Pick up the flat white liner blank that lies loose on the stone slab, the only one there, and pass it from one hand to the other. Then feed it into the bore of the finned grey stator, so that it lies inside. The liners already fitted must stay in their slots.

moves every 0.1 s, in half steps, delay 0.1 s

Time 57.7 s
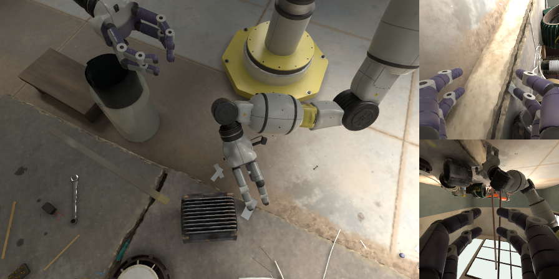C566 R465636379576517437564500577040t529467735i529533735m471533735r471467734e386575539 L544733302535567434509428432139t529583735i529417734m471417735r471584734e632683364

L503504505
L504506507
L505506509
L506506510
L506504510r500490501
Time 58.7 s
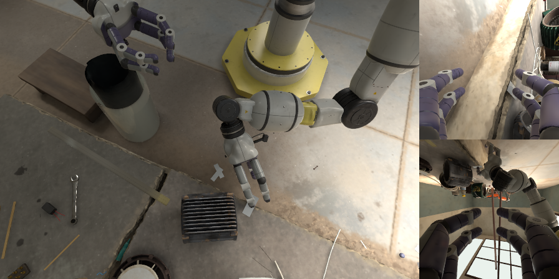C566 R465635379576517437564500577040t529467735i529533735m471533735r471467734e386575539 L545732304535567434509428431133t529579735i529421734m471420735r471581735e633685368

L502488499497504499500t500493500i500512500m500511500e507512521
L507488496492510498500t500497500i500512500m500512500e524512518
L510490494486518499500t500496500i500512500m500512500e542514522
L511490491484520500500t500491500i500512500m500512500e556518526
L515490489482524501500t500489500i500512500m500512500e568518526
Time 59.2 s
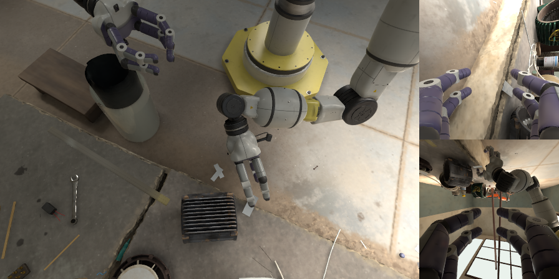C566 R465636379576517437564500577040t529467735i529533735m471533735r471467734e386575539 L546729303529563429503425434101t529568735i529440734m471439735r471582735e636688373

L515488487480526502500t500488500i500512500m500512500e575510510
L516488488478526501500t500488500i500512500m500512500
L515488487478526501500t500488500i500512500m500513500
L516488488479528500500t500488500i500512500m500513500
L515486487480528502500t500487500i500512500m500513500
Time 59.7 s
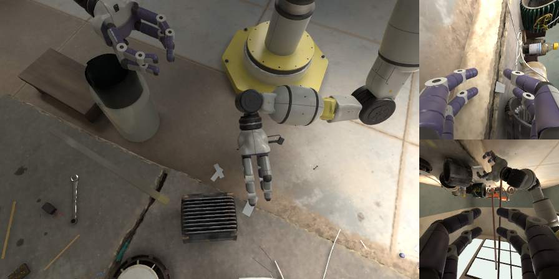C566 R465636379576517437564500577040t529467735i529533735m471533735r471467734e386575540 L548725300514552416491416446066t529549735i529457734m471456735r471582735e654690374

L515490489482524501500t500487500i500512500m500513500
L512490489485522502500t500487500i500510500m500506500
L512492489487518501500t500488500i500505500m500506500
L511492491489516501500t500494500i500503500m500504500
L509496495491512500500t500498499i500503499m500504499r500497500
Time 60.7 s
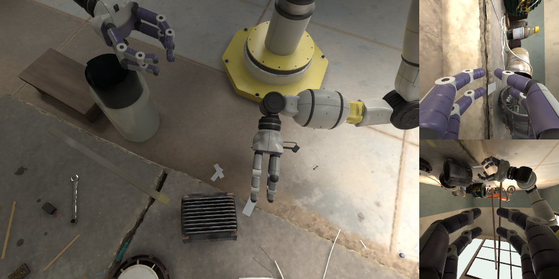C566 R465636379576517437564500577040t529467735i529533735m471533735r471467734e386575539 L552720296489535407481408467022t529525734i529476734m471476734r471570735e678683366

Lr500488500
Lr500488500
Lr500488500
Lr500488500
Lr500488500
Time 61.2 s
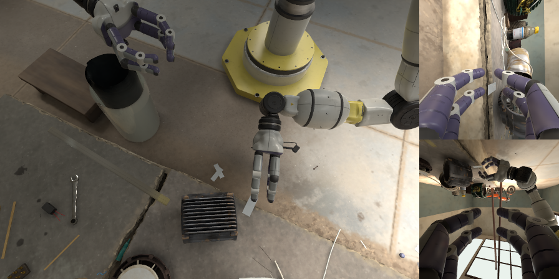C566 R465636379576517437564500577040t529467735i529533735m471533735r471467734e386575539 L552720296489535407481408467023t529525735i529476734m471476735r471550735e678683366

Lr500488500
Lr500488500
L500500500498500501500r500488500
L500502500495498503500r500488500
L501504502490498506500t500497499i500504499m500503499r500498499
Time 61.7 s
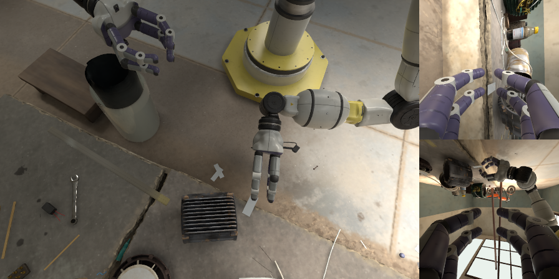C566 R465636379576517437564500577040t529467735i529533735m471533735r471467734e386575539 L552720296489535407481407467023t529525735i529476734m471476735r471533735e678683366

L501504502484498509500t501500500i500499500m500499500r500495500
L500504500483498510500t500501500i500499500m500499500
L498504501484498509500
L498504501487500505500
L501502502492500502500
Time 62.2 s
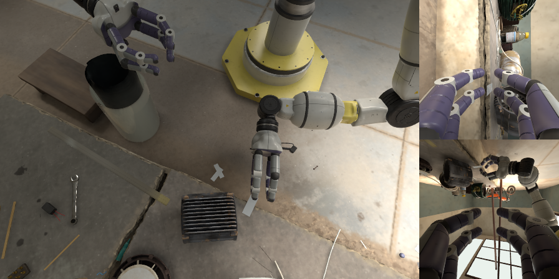C566 R465636379576518437564500577040t529467735i529533735m471533735r471467734e386575539 L552721295489522403489403480024t529525734i529475734m471476734r471525735e677685369

hold
hold
Lm500501500r500499500
Lt500497499i500505498m500505498r500495498
Lt500499500i500501500m500501500r500499500
Lt500497499i500504499m500504499r500496499
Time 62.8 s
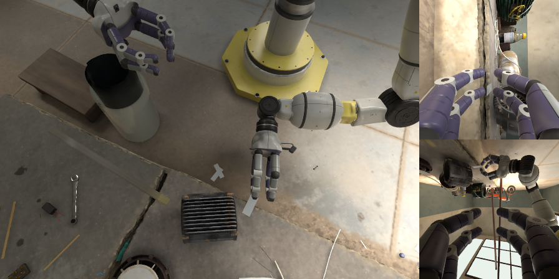C566 R465636379576517437564500577040t529467735i529533735m471533735r471467734e386575539 L552721296489519402489402482020t529524734i529478733m471478733r471522734e677685369

Lt500494498i500508497m500508497r500491497
Lt500501501i500498501m500499501r500501501
Lt500499500i500501500m500501500r500499500
Lt500503501i500496502m500496502r500504502
Lt500497499i500504499m500503499r500496499
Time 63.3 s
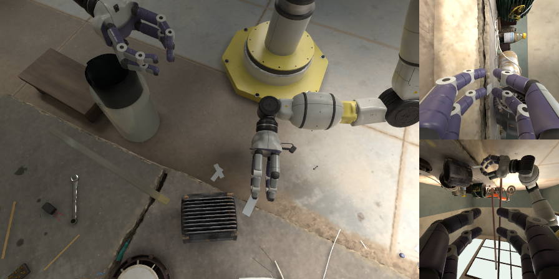C566 R465636379576517437564500577040t529467735i529533735m471533735r471467734e386575539 L552721296489519402489402482016t529521734i529480733m471481733r471519734e677685369

Lt500494498i500508497m500508497r500491497
Lt500501501i500499501m500499501r500501501
Lt500502501i500499501m500499501r500501501
Li500496502m500496502r500504502
Lt500499500i500500501m500500501r500499500
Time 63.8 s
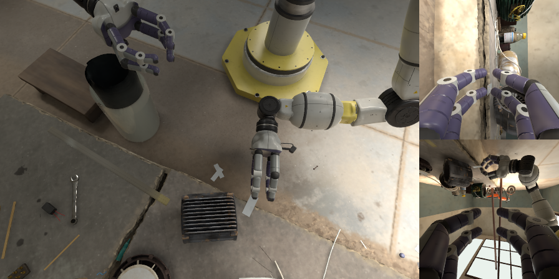C566 R465636379576517437564500577040t529467735i529533735m471533735r471467734e386575539 L552721296489519402489402482014t529521734i529481734m471482734r471518734e677685369

Lt500496499i500505498m500505498r500494498
Lt500492498i500511496m500511496r500489496
Lt500502501i500498501m500498501r500502501
Lt500501500i500500501m500500501r500500501
Lt500499502i500499503m500500503r500500503
Lt500497501m500502501r500498501
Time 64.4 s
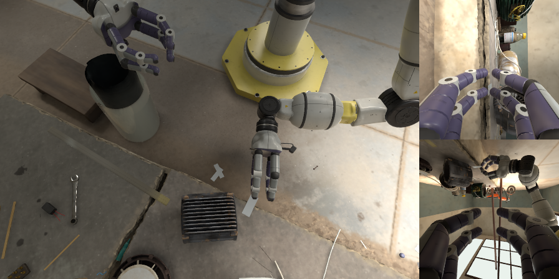C566 R465636379576517437564500577040t529467735i529533735m471533735r471467734e386575539 L552721296489519402489402482007t529518734i529485733m471485733r471514733e677685369

Lt500497501i500503501m500503501r500497501
Lt500495500i500505500m500505500r500495500
Lt500495500i500505500m500505500r500495500
Lt500495500i500505500m500506500r500494500
Lt500494500i500506500m500507499r500494499
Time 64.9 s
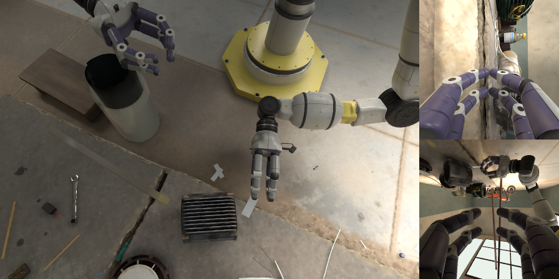C566 R465636379576517437564500577040t529467735i529533735m471533735r471467734e386575539 L552721296489519402489402482000t529512735i529489735m471488736r471511736e677685369

Lt500493499i500506499
Lt500494497i500508496m500509496r500490496
Lt500490496i500514494m500515494r500485494
Lt500487494i500519491m500520491r500480491
Li500519492
hold
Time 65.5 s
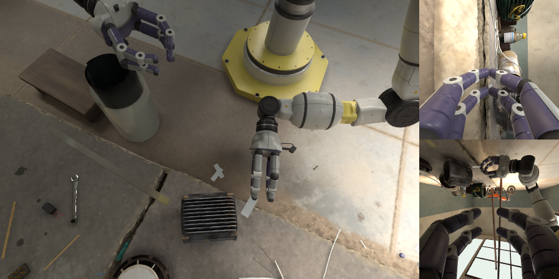C566 R465636379576517437564500577040t529467735i529533735m471533735r471467734e386575539 L552721296489519402489402482000t529509736i529489736m471489736r471510736e677685369

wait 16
L500492504
L502482508
L508466514501500502500
L514450520
L517430525505500502500
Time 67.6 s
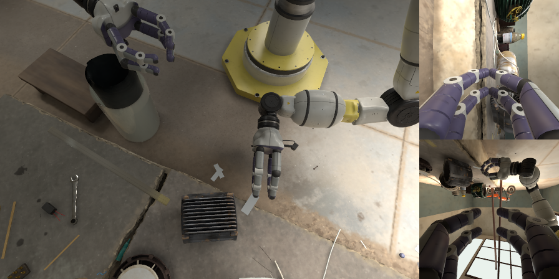C566 R465636379576517437564500577040t529467735i529533735m471533735r471467734e386575539 L553716298489520403490402481000t529509736i529490736m471489736r471510736e678685369

L517420522512500500500e520488486
L516434505522498499500
L510458490531498498500
L506476478536498498500
L504480475537498497500
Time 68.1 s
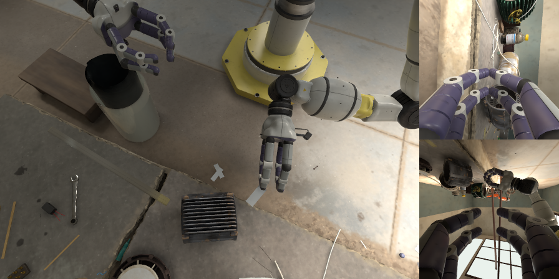C566 R465636379576517437564500577040t529467735i529533735m471533735r471467734e386575539 L556702301488535407489407466000t529509736i529490736m471490736r471510736e683682366

L506482474537500497500
L505482476537500500500
L507480475539500503500
L507482475538500506500
L508482473537500509500
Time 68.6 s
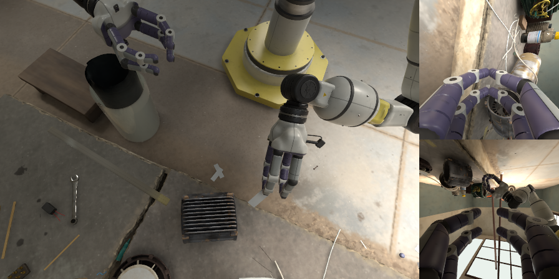C566 R465636379576517437564500577040t529467735i529533735m471533735r471467734e386575539 L558699295487567427489426434000t529509736i529490736m471490736r471510736e682678359

L508482473536502511500
L508482473536502514500
L510484473533502518500
L510486473531500519500
L510488473531500522500e520494503
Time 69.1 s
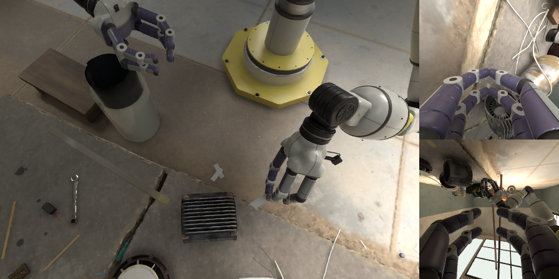C566 R465636379576517437564500577040t529467735i529533735m471533735r471467734e386575540 L560695290476584452495449414000t529509736i529490736m471490736r471510736e684674354

L511488471530502524500e521498509
L512488472528502525500
L512490472526500526500
L510490473523500528500
L510490473522500531500e524510530
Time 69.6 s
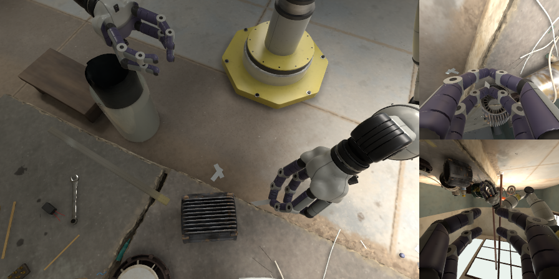C566 R465636379576518437564500577040t529467735i529533735m471533735r471467734e386575540 L561693285459587474502472404000t529509736i529490736m471490736r471509736e689673355

L513492474521498532500e518514536
L510498473521498532500e513518539
L504508475520498530500e505520536
L490532478516498528500e491526537
L474552483512498521500t500500499i500501499m500501498r500500498e479528535
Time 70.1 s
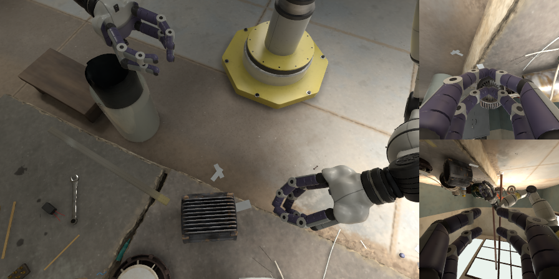C566 R465636379576518437564500577040t529467735i529533735m471533735r471467734e386575540 L562691278434574492506495400000t529509736i529490736m471490736r471509736e692676362

L467562491506498510500
L469556494500496504500t500500499i500500499m500500499r500500499
L477544499t500498498i500504498m500503498r500497498
L484534500t500497498i500505497m500505498r500495498
L491516500497498499500t500496498i500506497m500506497r500494497
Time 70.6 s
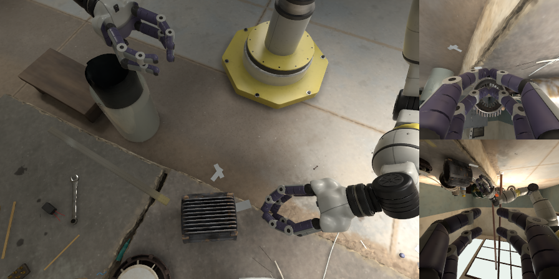C566 R465636379576518437564500577040t529467735i529533735m471533735r471467734e386575539 L555703276428569495507501400000t529511735i529489735m471489735r471511735e687681367

Li500505498m500505498r500495498
hold
Lt500497499
L500498500t500498499i500504498m500504498r500496498
L501488506t500511501i500490501m500490501r500510501
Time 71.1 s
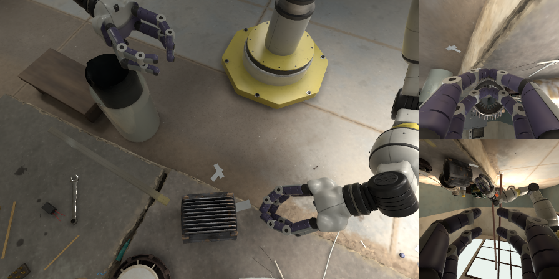C566 R465636379576517437564500577040t529467735i529533735m471533735r471467734e386575539 L554705277428569494508500400000t529511735i529489735m471489735r471511735e687682368

L505476513t500528502i500466502m500466502r500534502e503500501
L508462523496502498500t500543500i500452500m500457500r500543500e510498501
L510458529492504493500i500461499m500461499r500539499e515494498
L507464528485506490500t500521498m500478498r500522498
L501480527483508487500i500493499
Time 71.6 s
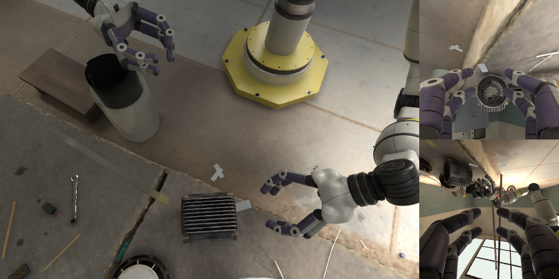C566 R465636379576517437564500577040t529467735i529533735m471533735r471467734e386575539 L556697281430571492507495400088t529555735i529442735m471443735r471557735e689681369

L498498522481508488500
L497506515481508488500
L497510515481508488500i500501500m500501500r500499500
L496510514480508486500t500499500
L498510513479508487500e506498499
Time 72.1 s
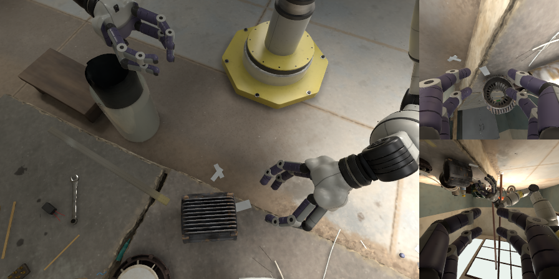C566 R465636379576517437564500577040t529467735i529533735m471533735r471467734e386575539 L556697285437576484500479402097t529562734i529438735m471438734r471562734e693679367

L496512514479508487500e504500502
L497512515480508486500e505500502
L496510514480506486500
L496512514480506486500
L496512514481508488500
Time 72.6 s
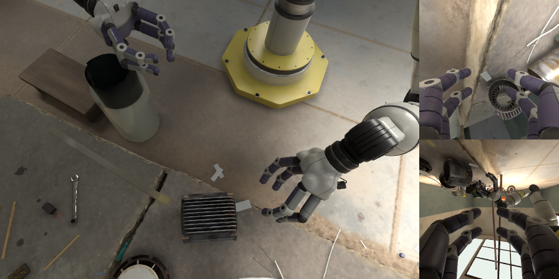C566 R465636379576517437564500577040t529467735i529533735m471533735r471467734e386575539 L555700289447580471489460409096t529561734i529439735m471439734r471561734e694678367

L496510514480508489500
L499512514479508487500
L497512515480506486500e498504505
L497512515480506486500e496504505
L495514516480508486500e498504504
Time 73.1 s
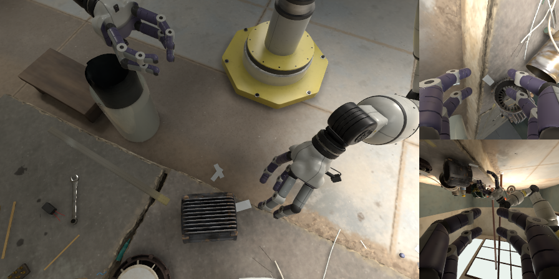C566 R465636379576517437563500577040t529467735i529533735m471533735r471467734e386575539 L555703292455579459477446419096t529561734i529439735m471439734r471561734e696678367

L498512513479508487500
L496514514480506486500
L496512514480506486500
L497514515480508486500
L499514514480508489500
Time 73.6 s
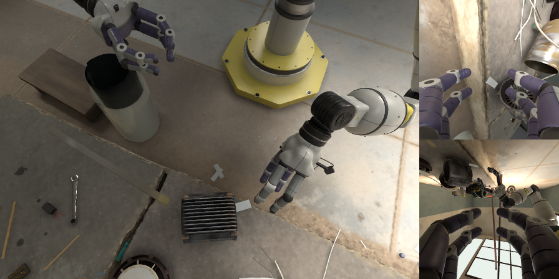C566 R465636379576517437563500577040t529467735i529533735m471533735r471467734e386575539 L554706295462576447465435432096t529561734i529439735m471439734r471561734e695678368

L496514514480506489500e498506513
L495516512481506488500e493508511
L489526509480506486500e487510510
L484536500480506486500e486510508
L476544491485506490500e481510506
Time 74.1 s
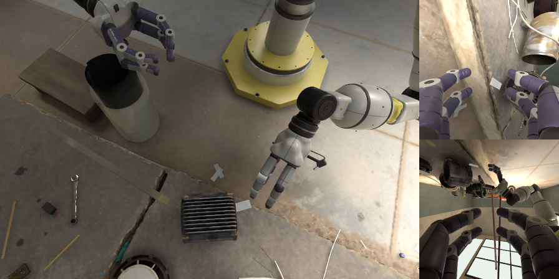C566 R465636379576517437564500577040t529467735i529533735m471533735r471467734e386575539 L553711297467569436453429448096t529561734i529439735m471439734r471561734e694680370

L474544483493504495500
L476542482497502499500
L478532482
L486524487
R500500500 L490516490
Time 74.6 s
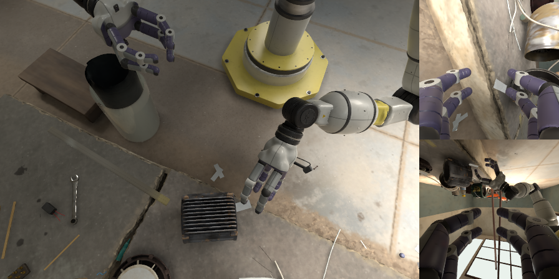C566 R465636379576518437563500577040t529467735i529533735m471533735r471467734e386575539 L547721292468567432449428453096t529561734i529439735m471439734r471561734e689682370

L495508496
L499502498500500500500
hold
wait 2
L501504497
L500508496
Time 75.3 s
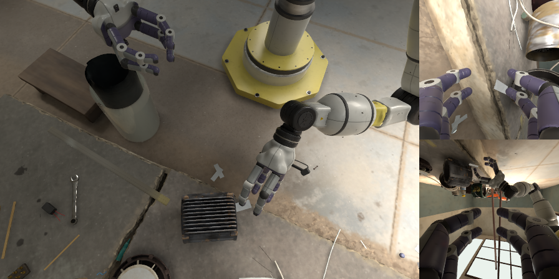C566 R465636379576517437564500577040t529467735i529533735m471533735r471467734e386575539 L546722291468567433449428453096t529561734i529439735m471439734r471561734e688682370

L499510494
L497508495
L499508494
L500508496
L500510496
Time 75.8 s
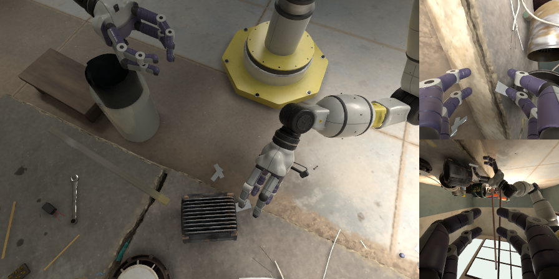C566 R465636379576517437564500577040t529467735i529533735m471533735r471467734e386575539 L546725290468567432449428453096t529561734i529439735m471439734r471561734e687682370

L500510496
L498510497
L499510498
L500512500
L501512502
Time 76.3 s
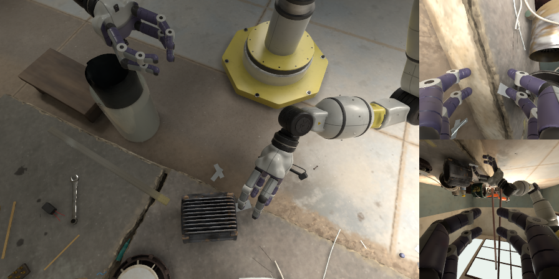C566 R465636379576517437564500577040t529467735i529533735m471533735r471467734e386575539 L546728289469567433449428453096t529561734i529439735m471439734r471561734e687682370

L501510502
L501512502
L500500500500500500500
Lr500496500
hold
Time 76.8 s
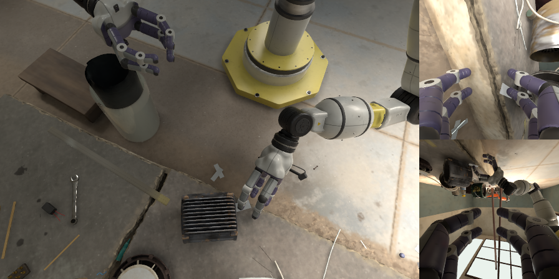C566 R465636379576517437564500577040t529467735i529533735m471533735r471467734e386575539 L546728289468566432450427453096t529561734i529439735m471439734r471563734e688682371

Lr500496500
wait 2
L501502502502500499500
L502504503502496499500
L500504509502486499500r500496500
L500504516499476498500
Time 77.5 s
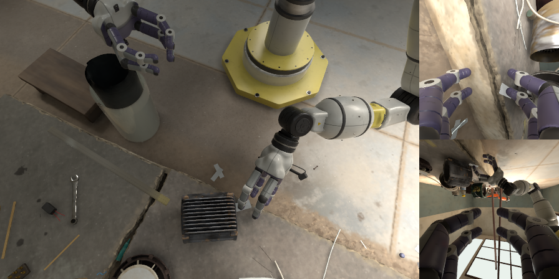C566 R465636379576517437564500577040t529467735i529533735m471533735r471467734e386575539 L546728289468567433450428453096t529561734i529439735m471439734r471562734e688683371

L497504520499468498500r500495500
L497504520501466497500
L496504518501464497500r500494500
L496504518501464497500
L495504519500462496500
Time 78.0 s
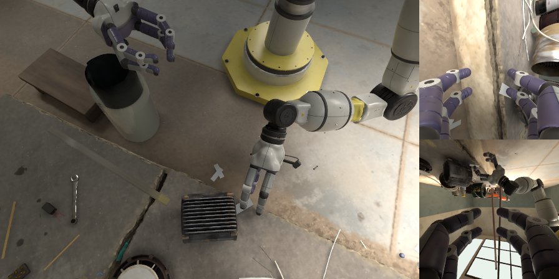C566 R465636379576517437563500577040t529467735i529533735m471533735r471467734e386575539 L546729293485567427464428441096t529561734i529439735m471439734r471562735e673690380

L495504516500464496500r500493500
L495504516500464496500e406516537
L495504515501466497500
L492504514502466496500r500492500
L493504511502468496500
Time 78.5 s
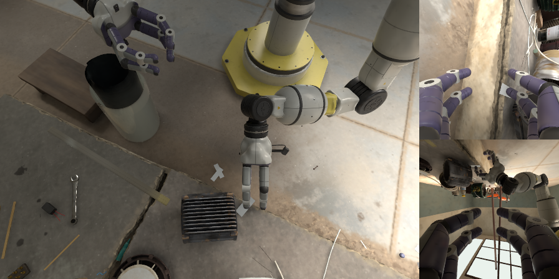C566 R465636379576517437563500577040t529467735i529533735m471533735r471467734e386575539 L546729297505567426481427434096t529561734i529439735m471439734r471563735e652695389

L496504509502474496500
L499504507501482497500r500492499
L500504504501490497500r500492499
Lr500492499
hold
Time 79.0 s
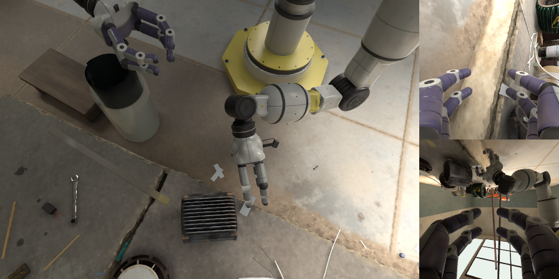C566 R465636379576517437563500577040t529467735i529533735m471533735r471467734e386575539 L546728299522566428496427431096t529561734i529439735m471439734r471562735e638695393

Lr500492499
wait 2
L501504502r500492500
L502504503
L502504503
L503500501r500491500
L503496501
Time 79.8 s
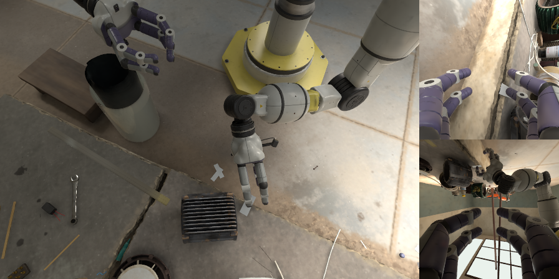C566 R465636379576517437564500577040t529467735i529533735m471533735r471467734e386575539 L546728300522566428496427431096t529561734i529439735m471439734r471562735e638695393

L502488499
L502484499
L501486497499502498500r500496499
L501492497496504500500r500505500
L504498495491508500500r500507500
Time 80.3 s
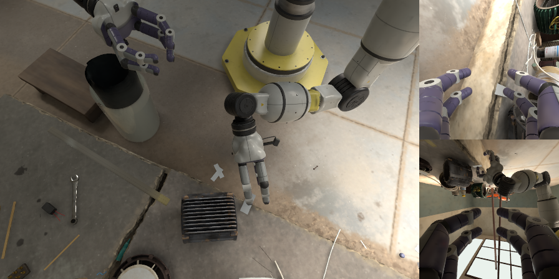C566 R465635379576517437564500577040t529467735i529533735m471533735r471467734e386575539 L546726300522566429495428431096t529561734i529439735m471439734r471553734e638695392

L507496496487510501500t500494500i500506500m500506500r500493500
L507496496485512502500t500488500i500512500m500512500r500488500
L506496499485514502500t500488500i500512500m500512500r500488500
L507496496485516502500t500488500i500512500m500512500r500488500
L507494496486514503500t500488500i500513500m500512500r500488500
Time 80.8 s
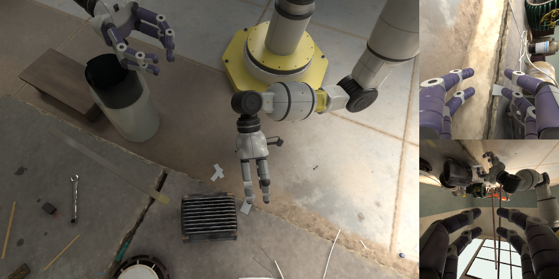C566 R465636379576517437564500577040t529467735i529533735m471533735r471467734e386575539 L547724299515558420490421440075t529550734i529449735m471449735r471547734e648695391

L508496493486514503500t500488500i500513500m500512500r500488500
L506494494485514502500t500488500i500513500m500512500r500488500
L508494493485514502500t500488500i500513500m500512500r500489500
L507496496485514502500t500495500i500506500m500512500r500495500
L509498495485514502500t500495500i500506499m500505500r500497500
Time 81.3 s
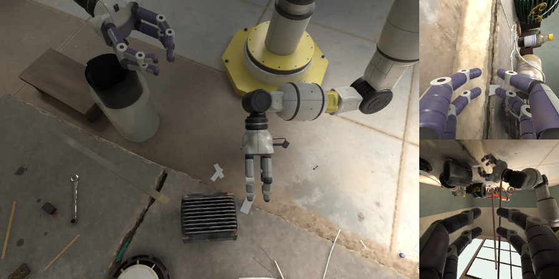C566 R465636379576517437564500577040t529467735i529533735m471533735r471467734e386575539 L548722297505549413485414451039t529532734i529467735m471466735r471530735e661694389

L506496494488512502500t501500500i500502499
L506496494489510501500t500497499i500506498m500503498r500494498
L503498498491510500500t500501500i500500501m500501500r500499500
L503500498494506501500t500497499i500504499m500505499r500496499
L502500499495504503500t500494498i500508497m500509497r500492497
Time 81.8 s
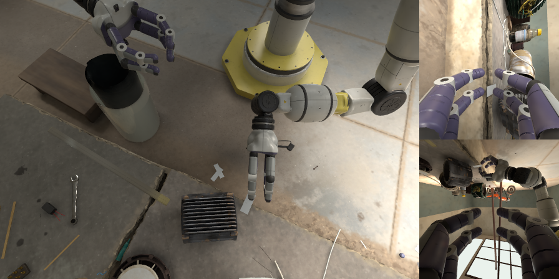C566 R465636379576517437564500577040t529467735i529533735m471533735r471467734e386575540 L549720296494538408481409464025t530526734i529476734m471475734r471523734e671692386

L502498499t500491498i500512496m500513496r500488496
Lt500503502i500497502m500497502r500504502
Lt500505502m500492503r500509503
Lr500509503
hold
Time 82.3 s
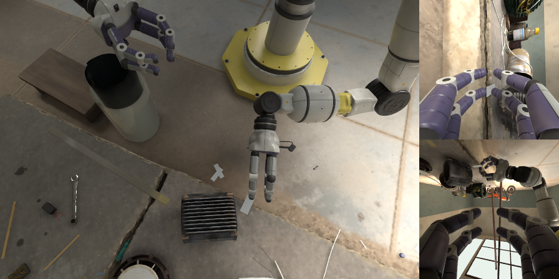C566 R465636379576517437564500577040t529467735i529533735m471533735r471467734e386575539 L549720296492536407482408466020t530524734i529478734m471478734r471521734e673692386

L500502500496500500500
L500502500489500504500i500499500
L499504503484500509500
L500504504483502510500
L502504503484502509500
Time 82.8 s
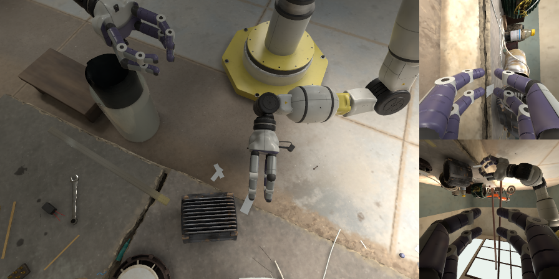C566 R465636379576517437564500577040t529467735i529533735m471533735r471467734e386575539 L549720296491530405485405472023t530525734i529476735m471475734r471524735e674692387

L501504502486500508500
L498502501491500505500
hold
hold
Lt500496500i500505500m500504500r500495500
